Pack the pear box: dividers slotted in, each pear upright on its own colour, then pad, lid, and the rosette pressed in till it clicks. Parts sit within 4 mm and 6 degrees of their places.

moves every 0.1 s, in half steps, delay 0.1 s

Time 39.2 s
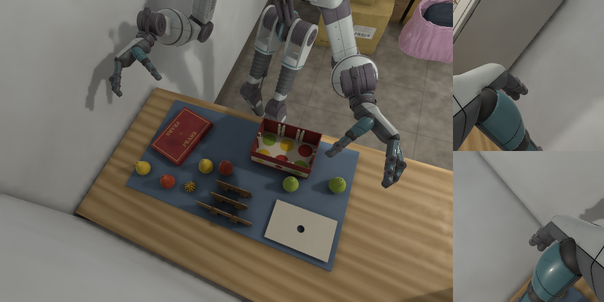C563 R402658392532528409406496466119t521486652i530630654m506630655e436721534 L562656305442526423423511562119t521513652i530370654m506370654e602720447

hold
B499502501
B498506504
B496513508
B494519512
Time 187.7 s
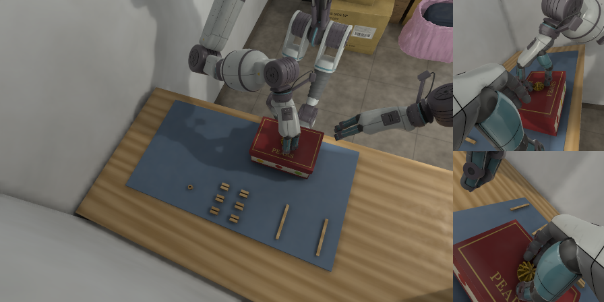C563 R529706354502600501502501400041t522527653i530589654m505589654e451699452 L579689349476594526596517524075t521490653i530394655m505394654e707592382

R499474499t500509500i500492500m500492500
R499482499t500511500i500489500m500490500
Rt500501500i500499500m501500500
Rt500508498i500494498m501497499
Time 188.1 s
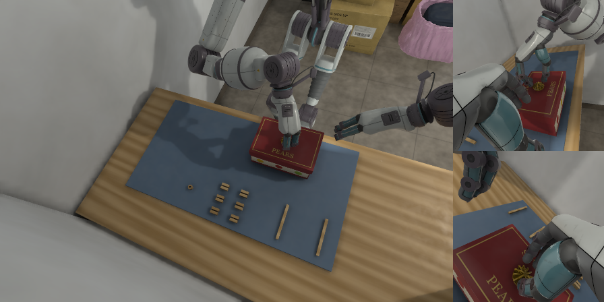C563 R529702354502600500502500400029t522534653i530583655m505583654e451698450 L579689349476594526595517524075t521490653i530394655m505394654e707592382

Rt500499500i500498500m500498500
Rt500502500m500496500
Rt500501501i500498501m500496501
Ri500496500m500495500
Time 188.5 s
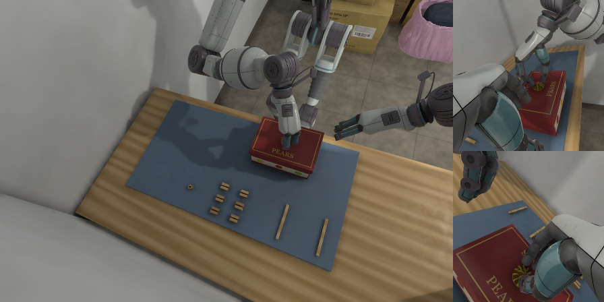C563 R529702354501600501502501400019t522538653i530578654m506578654e451698450 L579689349476594526596517524075t521490653i530394655m505394654e707592382

Rt500503500i500495500m500495500
Rt500504500i500495500m500495500
Rt499504500i500495500m500495500
Rt499504500i500495500m500495500
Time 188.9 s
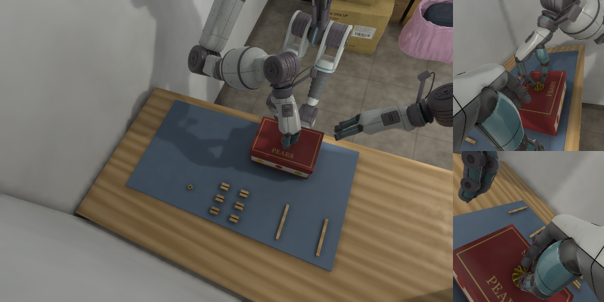C563 R529702354501600501502501400012t522541653i530573655m506573654e451698450 L579689349476594526596517524075t521490653i530394655m505394654e707592382

Rt500504500i500495500m500495500
Rt500504500i500495500m500495500
Rt500504500i500496500
Rt500504500
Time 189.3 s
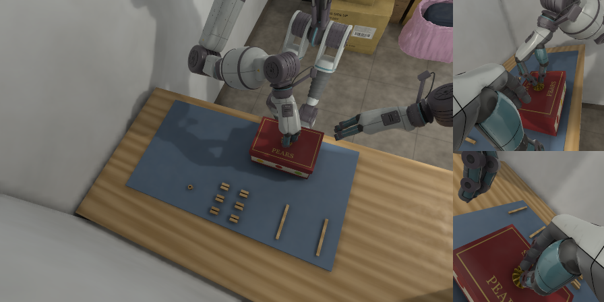C563 R529702354502600501502501400000t521546653i530567655m506567655e451698450 L579689349476594526596517524075t521490653i530394655m505394654e707592382

R500502500t500504500
R500506500t501507498i500494498m500497499
R500512500t502520492i499485494m500493496
R500514500t503525490i499482492m501492496
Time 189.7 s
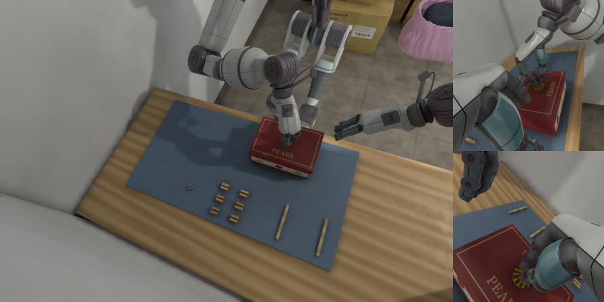C563 R529702354502600501502501400000t521550653i530565655m506564654e451698450 L579689349476594526596517524075t521490653i530394655m505394654e707592382

R500516500t502516494i499488495m500496498
R499520499t504526488i498481491m501494497e496500507
R499524499t505534483i497476488m501491495
R497528500
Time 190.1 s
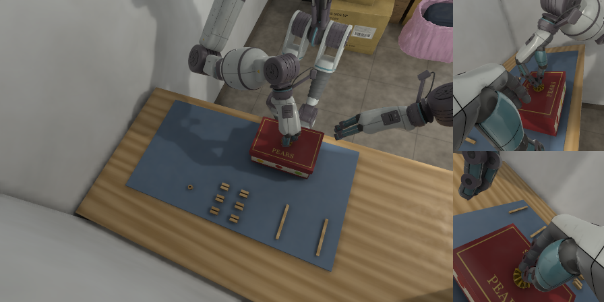C563 R529703354502600500502500400000t521553652i531563654m506561653e451698451 L579689349476594526596517524075t521490653i530394655m505394654e707592382

R497532500
Rt506533483
R496532499
Ri499476487
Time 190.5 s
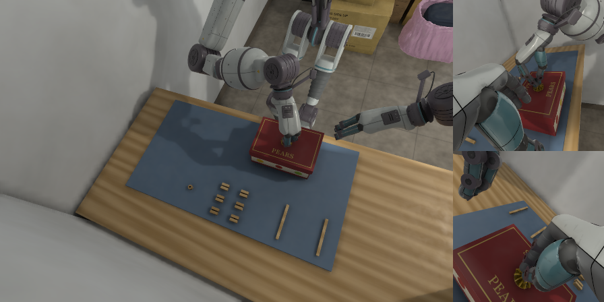C563 R529703354502600499503499400000t520553652i530563654m507561653e450698451 L579689349476594526596517524075t521490653i530394655m505394654e707593382

hold
R497530500
R497518500501502501500
R499502499500500500500
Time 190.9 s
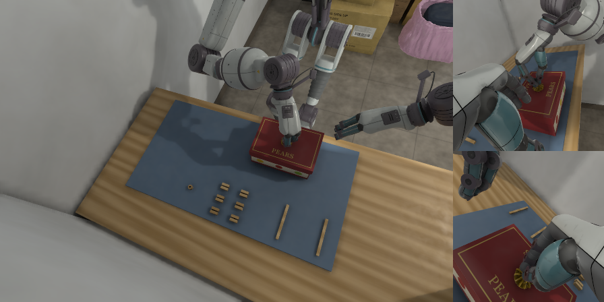C563 R529704354502600500502499400000t520554652i529564654m507561653e450698451 L579689349476594526596517524075t521490653i530394655m505394654e707593382

R499488499
R500472500
R496450504499496501500
R490436510500490500500t506531484i499476488
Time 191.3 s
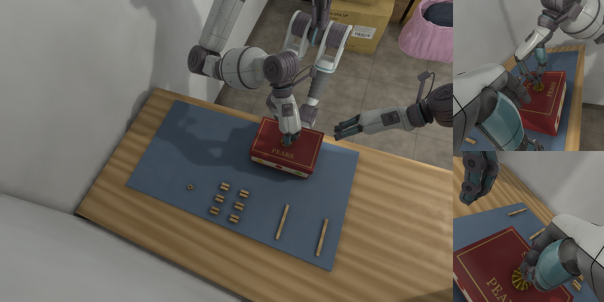C563 R529700354502600499503499400000t520554652i529564654m507561653e450698450 L578689349476594526596517524075t521490653i530394655m505394654e707592382

R469428522500480500500t503511496i500496498m499508501
R444430537500470500500t501469505i500536505m499544506e430454520
R427442554500464500500t499443503i502557502m499559504e414452550
R423454564501462499500t499440501i501552500m499557499
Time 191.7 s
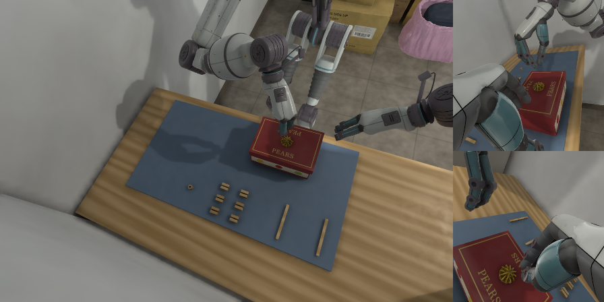C563 R521685359502600499519498402019t521543654i530581658m507585658e442691449 L579689349476594526595518524075t521490653i530394655m505394654e707592382

R431466570501464499500t500456495i500535494m499532496
R444476568503470500500m499514497
R465488556503480500500i499511497
R481496538503488500500
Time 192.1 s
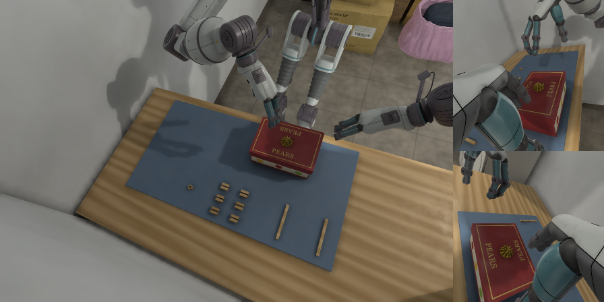C563 R509679372502600499540498408116t521489652i530623656m506629655e427683464 L578688349476594526595518524075t521490653i530394655m505394654e707592382

R494502520
R497502506
hold
hold
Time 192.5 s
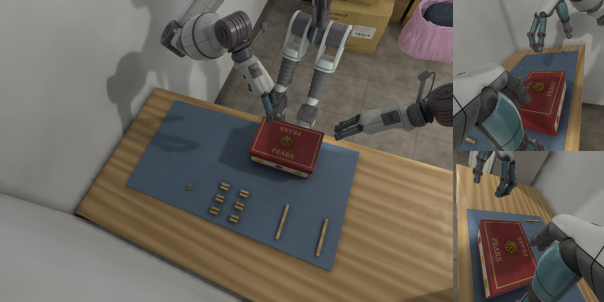C563 R507679377502600500545499410119t521486652i530628654m505630655e424682469 L579689349476594526595518524075t521490653i530394655m505394654e707592382

hold
hold
hold
hold
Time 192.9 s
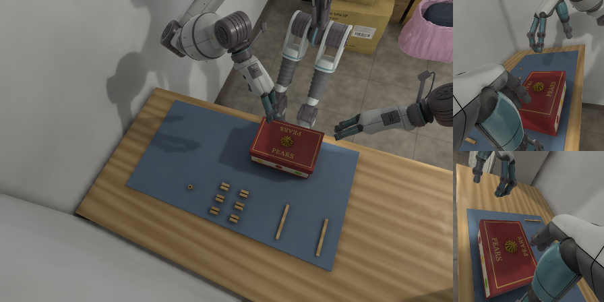C563 R507679377502600500544499410119t521486651i530628654m505630655e424682469 L579689349476594526596517524075t521490653i530394655m505394654e707592382

hold
hold
hold
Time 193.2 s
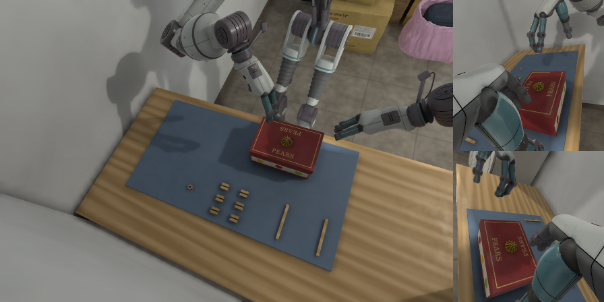C563 R507679377502600500544499410119t521486651i530628654m505630655e424682469 L579689349476594526596517524075t521490653i530394655m505394654e707592382

hold
hold
hold
hold
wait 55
done
